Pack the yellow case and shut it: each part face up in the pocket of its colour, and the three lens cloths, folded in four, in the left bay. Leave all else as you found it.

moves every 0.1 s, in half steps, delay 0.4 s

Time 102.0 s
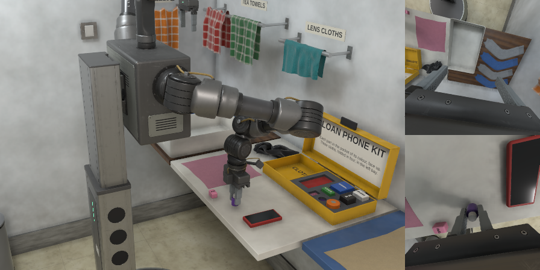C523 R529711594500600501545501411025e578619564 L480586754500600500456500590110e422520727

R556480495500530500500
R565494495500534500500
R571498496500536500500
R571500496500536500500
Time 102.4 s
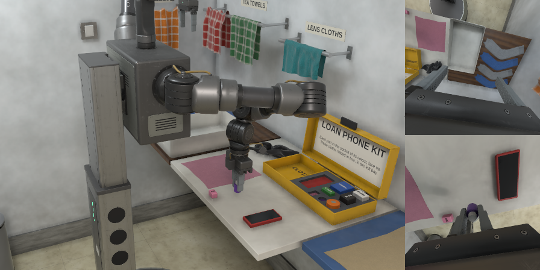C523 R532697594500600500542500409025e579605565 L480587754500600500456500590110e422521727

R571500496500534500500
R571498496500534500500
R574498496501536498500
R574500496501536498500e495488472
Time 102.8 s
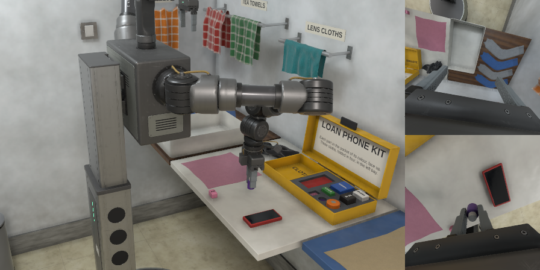C523 R544695593500600500521500402025e580599552 L480586753500600500456500590110e422521727

R572500495500534500500
R571500496500534500500
R571500496501534498500
R571500496501536498500
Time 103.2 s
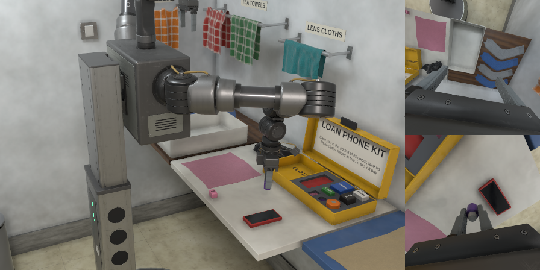C523 R559695592500600500496500400025e579598542 L480586754500600500456500590110e422521727

R571500496500536500500
R571500496500534500500
R571500496500532500500
R572502495500522500500
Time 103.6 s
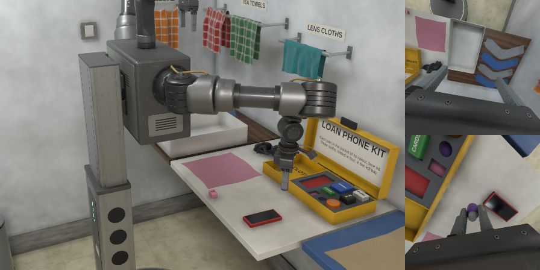C523 R574695592500600500472500404025e578597538 L480586754500600500456500590110e422521727

R575504497
R578512496499502497500e503504527
R571520496e502506533
R548528497
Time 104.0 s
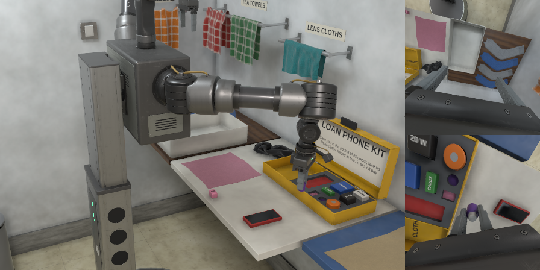C523 R588695591500600501449500414025e578597538 L480586754500600500456500590110e422521727

R519530499
R503522499
hold
hold
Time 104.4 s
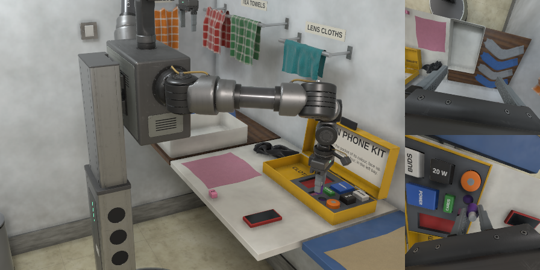C523 R604697590500600500445500416025e579598542 L480586754500600500456500590110e422521727

hold
hold
R497502501
R497504501
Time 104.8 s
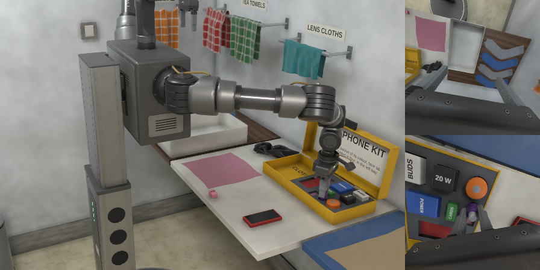C523 R606702590501600500445500416025e579601544 L480586754500600500456500590110e422521727

R498508499
R500510500
R500512500
R500512500
R500510500
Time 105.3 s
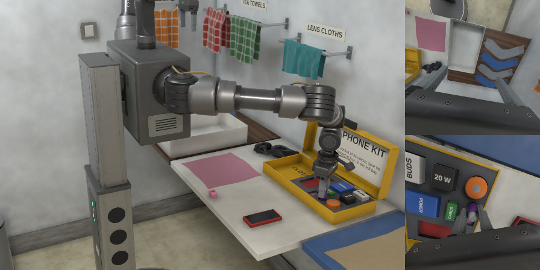C523 R606702590501600500445500416025e579601544 L480586754500600500456500590110e422521727

R500506500
hold
hold
hold
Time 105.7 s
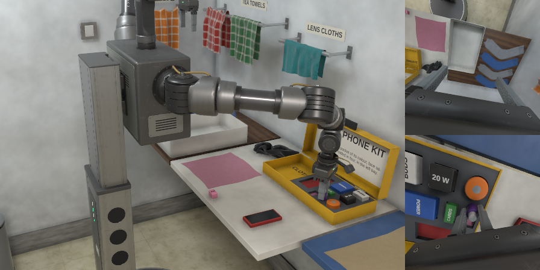C523 R606704590501600500445500416025e579603545 L480586754500600500456500590110e422521727

R500500500500500500510
R500500500500500500509
hold
hold
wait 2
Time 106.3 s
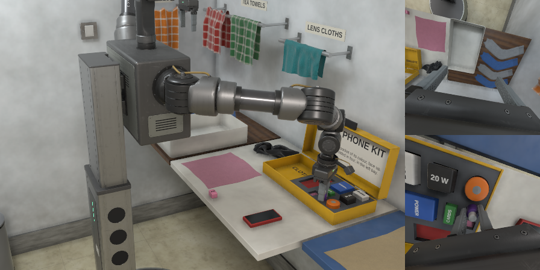C523 R606705590501600500445500416025e579603545 L480586754500600500456500590110e422521727

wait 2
R500482500
R497460501
R488442505
R477438508
R469454510
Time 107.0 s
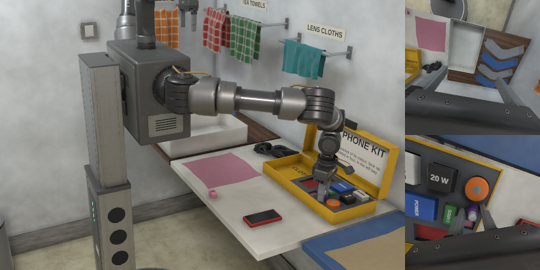C523 R606705590501600500445500416034e579603545 L480586754500600500456500590110e422521727

R469476510
R480494507
hold
hold
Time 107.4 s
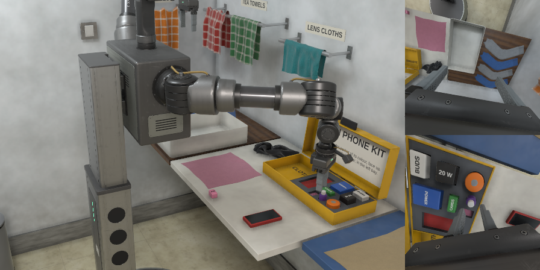C523 R603694591501600500445501416034e579598542 L480586754500600500456500590110e422521727

hold
R497500501
R487500502500502500512
R469502506500506500500
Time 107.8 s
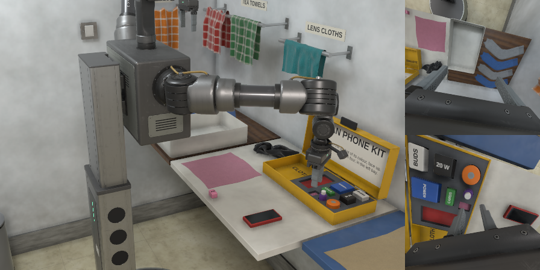C523 R600692592501600500445501416034e579596542 L480586754500600500456500590110e422521727

R447504512500512500500
R426504518499516502500e502504501
R413504520500518500500e502504505
R408506521500518500500e502508513
R409506520502518501500e505512516
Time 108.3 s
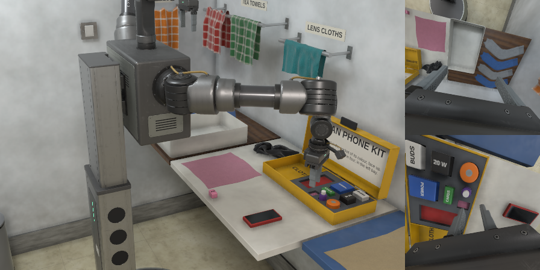C523 R597692593501600500444501417034e579596541 L480586754500600500456500590110e422521727

R409508520501520503500e503512527 Le500500500
R410506521499520502500
R409508520499518502500
R408504521500518500500
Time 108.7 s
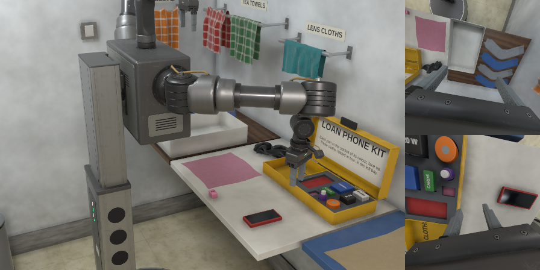C523 R581693597501600500434501425046e579597542 L480586754500600500456500590110e422520727

R410506521500520500500e504508562
R409506522500520500500e501494583
R409506520500520500500e497496590
R409506520499520502500e493504595
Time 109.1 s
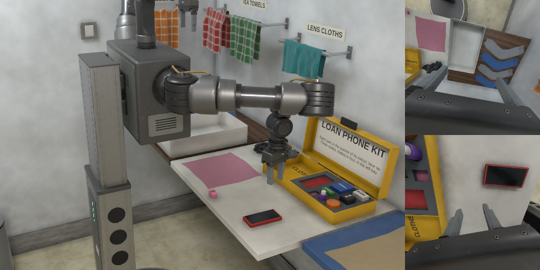C523 R562695601500600500425500434046e580600549 L480586754500600500456500590110e422520727

R409506520501520503500
R409508520502520501500
R409510520500520500500e465504627
R412522517499516502500e454508626
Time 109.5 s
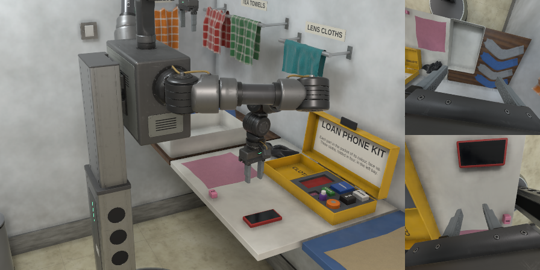C523 R544696605501600500417501445046e580601565 L480586754500600500456500590110e422520727

R419534517499510502500e448532609
R430540511e453556579
R450536507
R471524502
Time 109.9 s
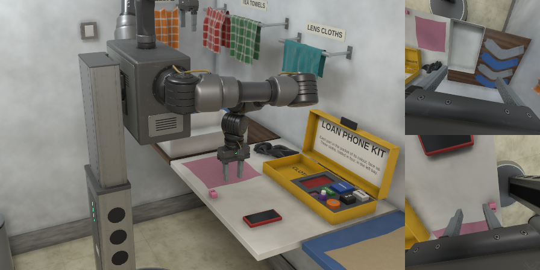C523 R525698609501600501410501457046e575603587 L480586753500600500456500590110e422520727

R488512500
hold
hold
hold
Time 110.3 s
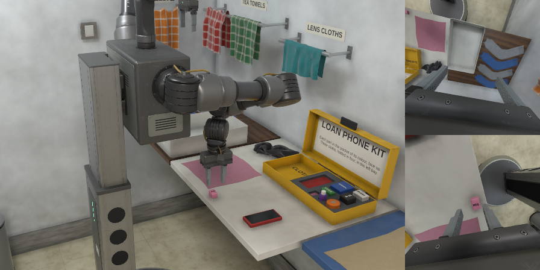C523 R511705612500600500408500461046e566611605 L480587754500600500456500590110e422520727

R500510500
R501522498
R501534498
R501540498500502500500
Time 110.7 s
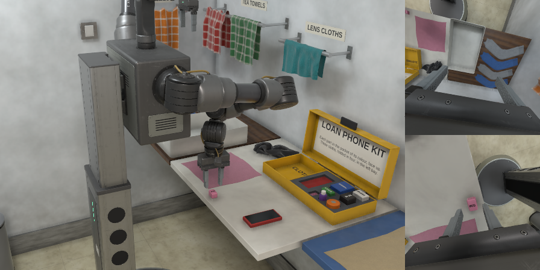C523 R509706612500600500408500461046e565613606 L480586754500600500456500590110e422520727

R500536500
R500524500
R500512500
hold
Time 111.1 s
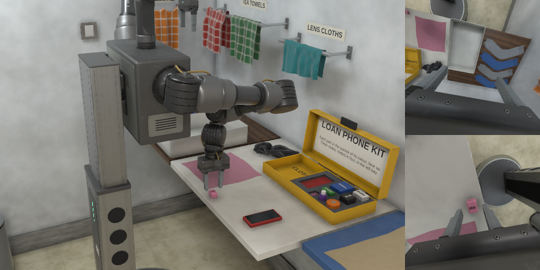C523 R509710612500600500408500461046e565617605 L480586754500600500456500590110e422521727

hold
hold
R501500498500500500495
hold
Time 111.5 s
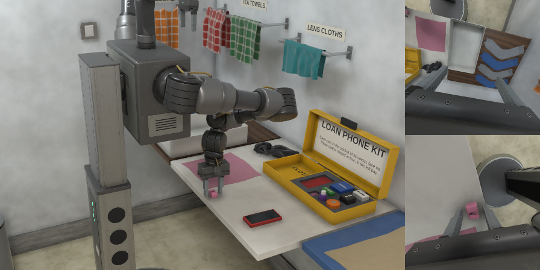C523 R509716612500600500408500462046e565623603 L480586754500600500456500590110e422521727

hold
R500500500500500500495
hold
R500500500500500500495
hold
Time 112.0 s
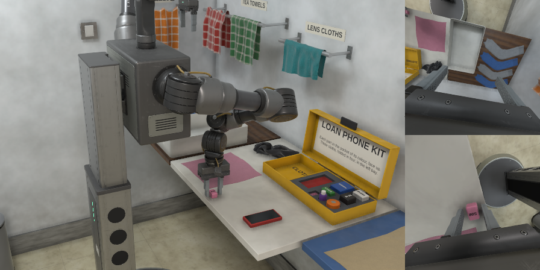C523 R509716611500600500408500462041e565623602 L480586754500600500456500590110e422521727

R500498500500500500495
hold
R500500500500500500495
hold
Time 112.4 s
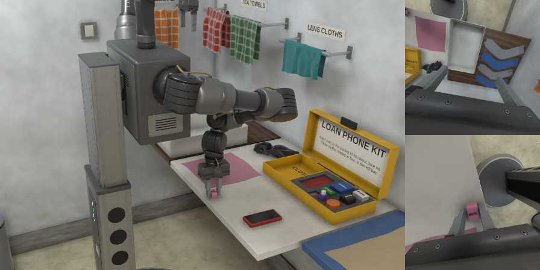C523 R509716611500600500408500462031e565623602 L480586754500600500456500590110e422521727

R498500499500500500495
hold
R500500500500500500495
hold
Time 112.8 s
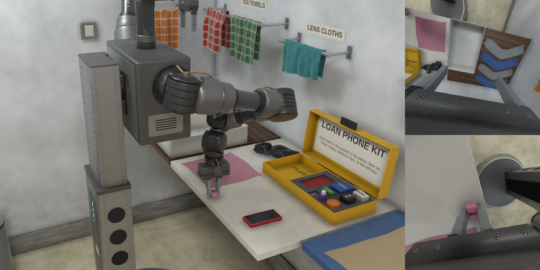C523 R509716611500600500408500462024e565623602 L480586754500600500456500590110e422521727

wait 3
R500482500
R500462500
R500440500
R500426500
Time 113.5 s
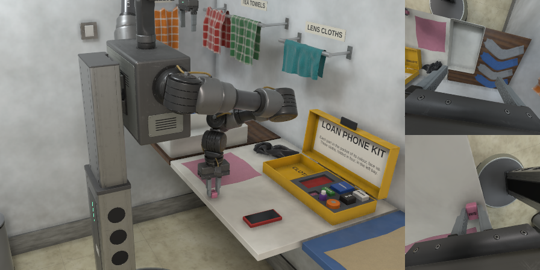C523 R509716611500600500408500462023e565623603 L480586754500600500456500590110e422521727

R510424499500496500500
R523434497500490500500
R533456494500480500500
R541476493500472500500e527464451
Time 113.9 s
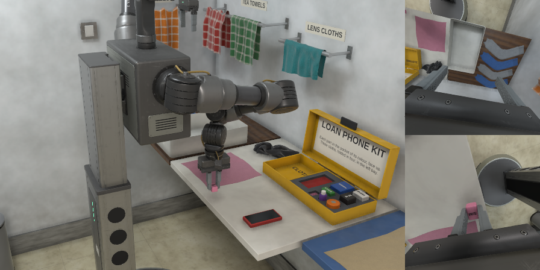C523 R509707612500600500408500462023e565617605 L480586754500600500456500590110e422521727

R546492492500466500500
R552498493500464500500
R553500491500464500500
R555500492501466498500
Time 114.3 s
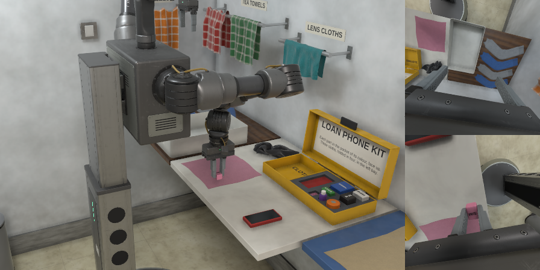C523 R514695611500600500412500453023e568602603 L480586754500600500456500590110e422521727

R556500490501466498500
R558500491500464500500
R555500492500464500500
R555500492500464500500
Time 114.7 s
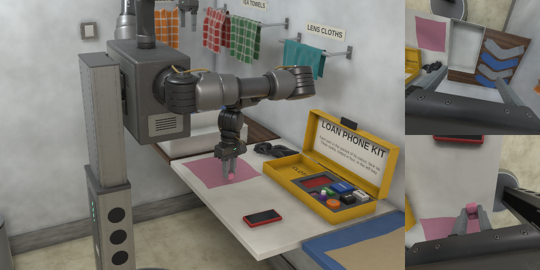C523 R525695609500600500426500433023e574600589 L480586754500600500456500590110e422520727

R555500492501464498500
R555498492501464498500
R555498492500464500500e504484456
R555500492500464500500e502488460
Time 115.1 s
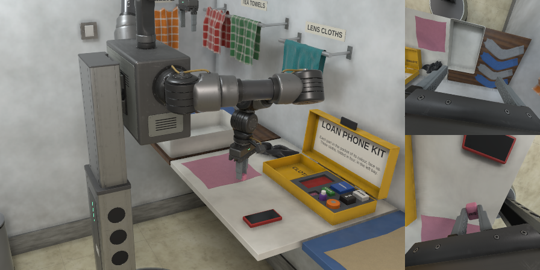C523 R536695607500600500445500416023e578599575 L480586754500600500456500590110e422520727

R555500492500464500500
R553500491500464500500
R556498490501464498500
R554500489501464498500
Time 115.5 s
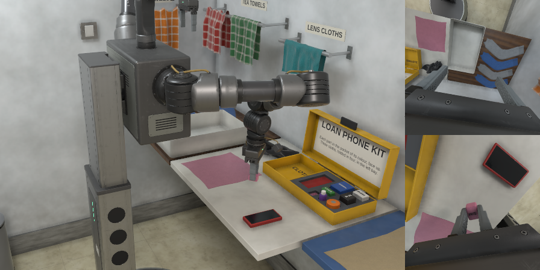C523 R548694606500600500468500405023e580597564 L480586754500600500456500590110e422520727

R555500492501464498500
R555500492500464500500
R554500494500464500500
R555500492500464500500
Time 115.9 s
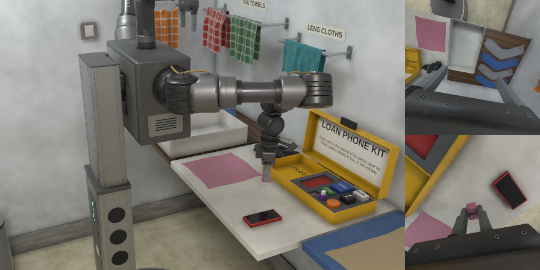C523 R559695604500600501493501400023e580596556 L480586754500600500456500590110e422521727

R555500492499464497500
R556500490498464499500e499490493
R559500492500466500500e499486497
R563500494500472500500
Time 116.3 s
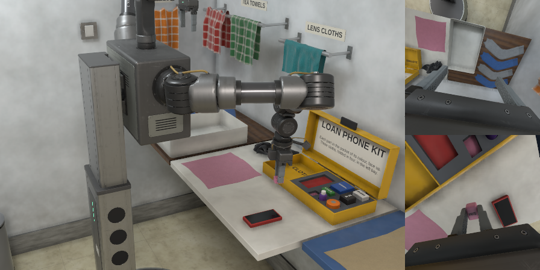C523 R570695603500600501518501402023e580595551 L480586754500600500456500590110e422521727

R571502496501484498500
R577506498
R578516496
R571526496
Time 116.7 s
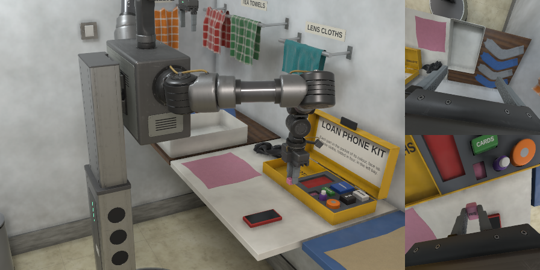C523 R582695601500600500541500409023e579593549 L480586754500600500456500590110e422520727

R545532498
R518534501
R500522500
hold
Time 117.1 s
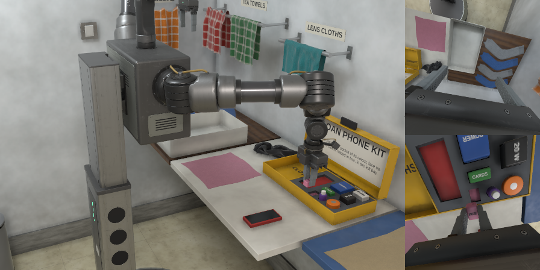C523 R597697600500600501545501411023e580594551 L480586754500600500456500590110e422520727

R498500499500500500500
hold
hold
hold
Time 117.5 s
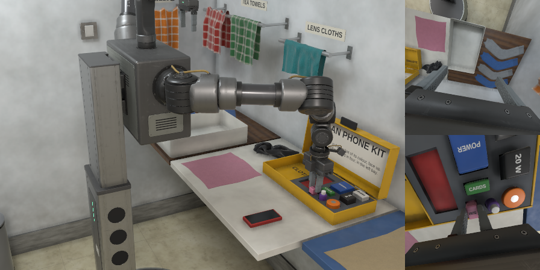C523 R601702600500600500545500411023e580598553 L480586754500600500456500590110e422520727

hold
R498502499
R498506499
R500510500
R500512500
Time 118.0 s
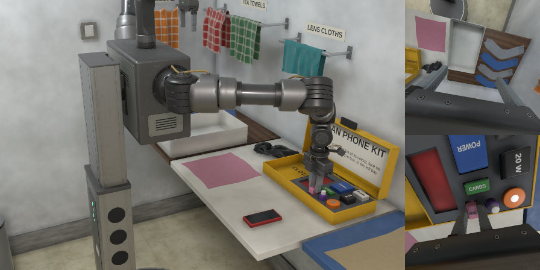C523 R601703600500600500545500411023e580598553 L480586754500600500456500590110e422520727

R500516500
R500516500
R500518500
hold
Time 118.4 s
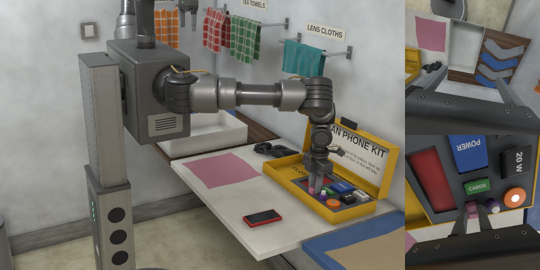C523 R601703600500600500545500411023e580599554 L480586754500600500456500590110e422520727

hold
hold
hold
R497508498
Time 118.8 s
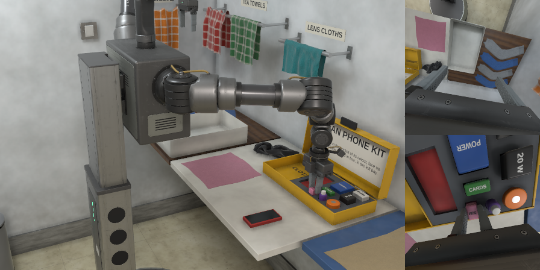C523 R601704600500600500545500411024e580599554 L480586754500600500456500590110e422520727

R497506498
R498504499
R498500499
R500498500
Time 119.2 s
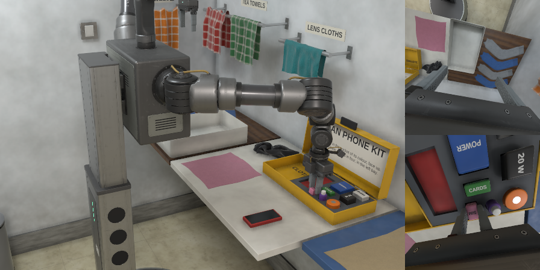C523 R601704600500600500545500411023e580600554 L480586754500600500456500590110e422520727

R503496502
hold
R503498502
hold
hold
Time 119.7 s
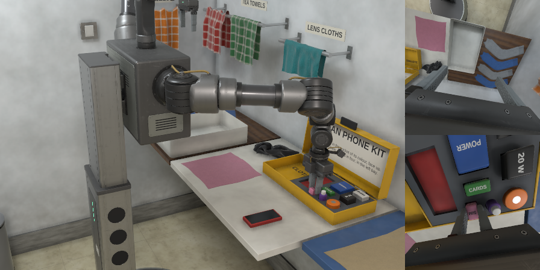C523 R601704600500600500545500411023e580600554 L480586754500600500456500590110e422520727

hold
R500500500
R500502500
hold
R500504500
R500504500
R500506500
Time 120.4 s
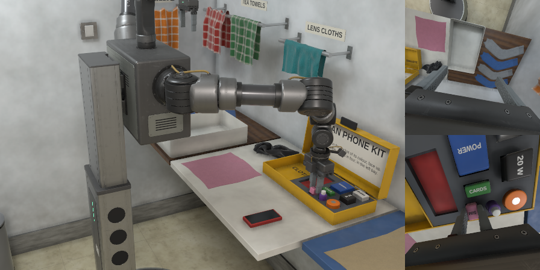C523 R602704600500600500545500411023e580599554 L480586754500600500456500590110e422520727

hold
R502504501
hold
hold
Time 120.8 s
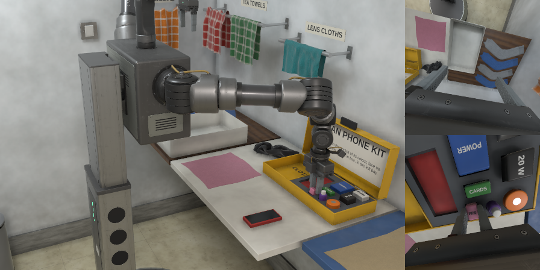C523 R602704600500600500545500411023e580600555 L480586754500600500456500590110e422520727

R502500501500500500500
hold
hold
R502502501500500500510
R502502501500500500508
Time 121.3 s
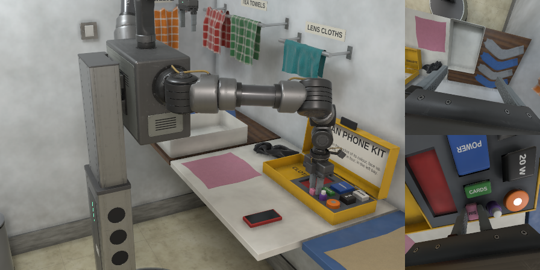C523 R602705600500600500545500411023e580600555 L480586754500600500456500590110e422520727

hold
R502500501
hold
hold
hold
